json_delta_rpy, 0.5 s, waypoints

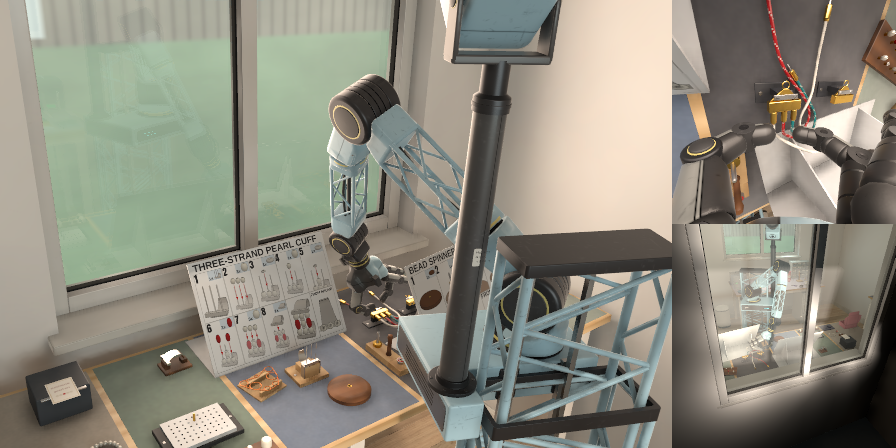R 603 142 85, 17 -41 -90, 36 -82 44, 20, tips 0 -23 158, 30 124 157, 0 21 160, -30 123 159. Camera -957 645 1054, 89 -21 -40, -21 -98 4

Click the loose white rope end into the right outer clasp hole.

{"arm": {"position": {"x": 51.7, "y": -23.7, "z": 10.1}, "rotation": {"roll": 12.5, "pitch": 5.6, "yaw": 0.2}, "thumb": {"thumb_x": 0.0, "thumb_y": -0.1, "thumb_z": -0.1}, "index": {"index_x": 0.0, "index_y": -0.2, "index_z": 0.2}, "middle": {"middle_x": 0.0, "middle_y": 0.1, "middle_z": -0.1}, "ring": {"ring_x": 0.0, "ring_y": 2.5, "ring_z": -1.8}}}
